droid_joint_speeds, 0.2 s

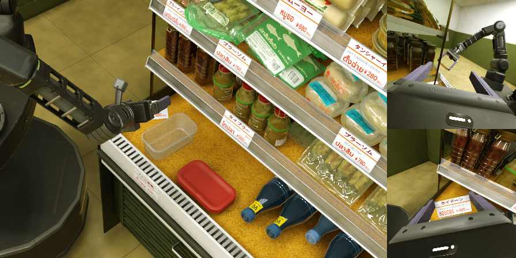R joints -4 15 -16 123 65 48 23, 505 -82 210, 34 79 -52, 91 -14 38, 99. L joints -86 -45 -97 105 19 76 80, 439 219 335, 11 -99 -11, -99 -11 5, 110. Torso joints 312. Camera 568 -1169 1392, 4 65 -76, 100 3 8

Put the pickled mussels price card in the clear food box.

[0.00, 0.25, -0.02, -0.29, -0.42, 0.08, -0.26, 0.13, 0.00, 0.00, 0.00, 0.00, 0.00, 0.00, 0.00, 0.00, 0.000]
